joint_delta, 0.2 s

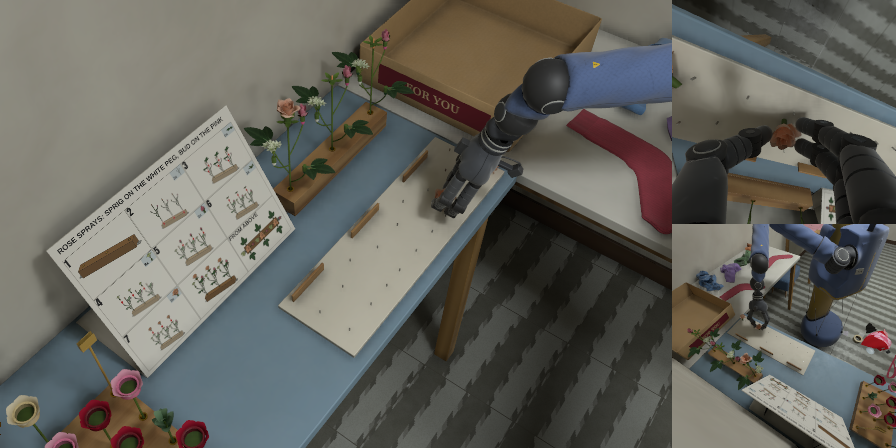R joints 60 142 -75 120 -54 9 27, 181 -884 59, 29 -21 -93, 61 79 2, 29, tips 0 -27 176, 15 24 178, -15 25 178. Torso joints 473. Base. Camera 730 -60 1183, -22 -58 -78, -94 35 0

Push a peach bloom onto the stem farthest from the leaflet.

R494505515498494512502485t500502499i500498499m500498500 B500500500
